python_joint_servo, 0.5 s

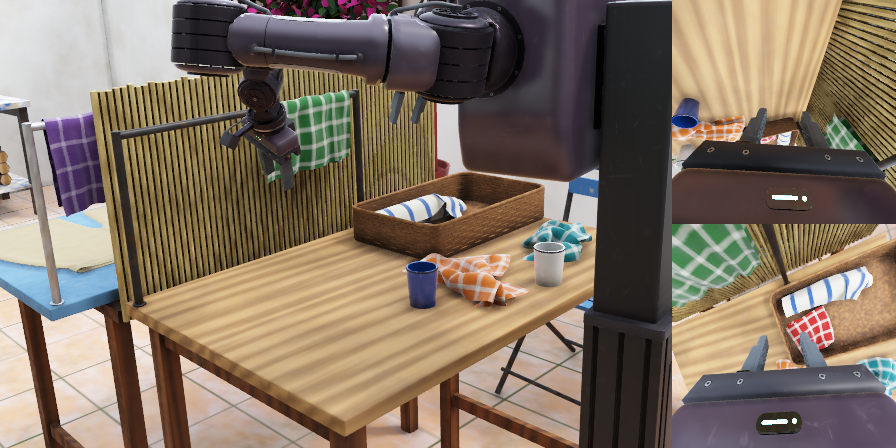R joints 119 65 -110 114 -78 -5 -19, 517 -305 304, 38 -4 -92, -38 -92 -12, 46. L joints 101 43 -103 104 -53 3 51, 549 67 251, 28 -40 -87, 93 -12 36, 49. Torso joints 794. Camera -448 1068 583, 62 -72 -29, -77 -64 -5
right.servo_j([2.073, 1.142, -1.912, 1.986, -1.358, -0.087, -0.328])
right.gripper.move(0.046)
left.servo_j([1.763, 0.745, -1.803, 1.807, -0.925, 0.053, 0.894])
left.gripper.move(0.049)
torso.move(0.794)

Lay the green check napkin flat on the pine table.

right.servo_j([2.137, 1.096, -1.918, 1.936, -1.357, -0.064, -0.013])
left.servo_j([1.832, 0.624, -1.750, 1.752, -0.990, 0.035, 0.973])
